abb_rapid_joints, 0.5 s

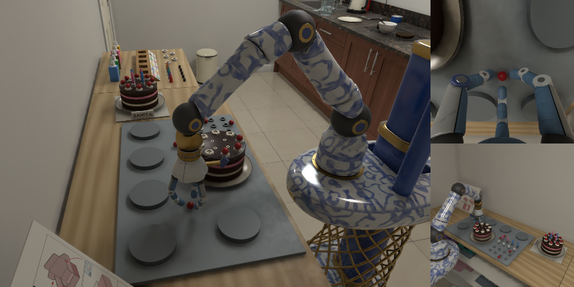R joints 2 35 16 94 -11 53 -43, 551 83 43, 0 0 -100, 49 87 0, 32, tips 0 -24 147, 21 12 147, -21 12 147. Torso joints 494. Base. Camera 631 716 645, -19 -82 -55, -98 21 2
MoveAbsJ [2.2,35.0,16.3,93.6,-11.4,53.1,-42.7], vmax, fine, tool0;
g_MoveTo 32.0;
Set_thumb [0.0,-23.8,146.6];
Set_index [20.7,11.8,146.5];
Set_middle [-21.0,12.1,146.6];
Set_torso [493.9];
Set_base [0.0,0.0,0.0];

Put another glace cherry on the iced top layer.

MoveAbsJ [1.7,36.2,15.7,94.2,-12.2,51.1,-42.1], vmax, fine, tool0;
g_MoveTo 21.0;
Set_thumb [0.0,-17.1,146.6];
Set_index [16.6,9.8,146.5];
Set_middle [-16.1,9.2,146.6];
Set_base [0.0,0.2,0.0];
